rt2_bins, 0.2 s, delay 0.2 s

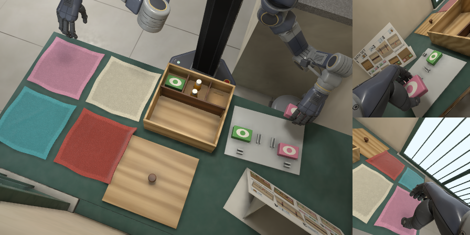R 439 -431 243, 0 0 -100, 100 0 0, 62, tips 15 8 125, 21 85 125, 4 86 125, -12 86 122, -28 89 109. L 361 452 152, -1 0 -100, -99 14 1, 46, tips 16 -16 124, 20 -78 125, 4 -77 125, -13 -76 122, -27 -73 109. Base. Camera 949 132 1130, -35 -9 -93, -40 91 7

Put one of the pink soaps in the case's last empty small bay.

0 128 128 128 128 128 128 89 128 128 128 128 128 128 128 128 128 128 128 128 128 128 128 130 100 128 129 128 132 172 128 128 128 128 128 128 128 128 128 128 128 128 128 128 128 128 128 128
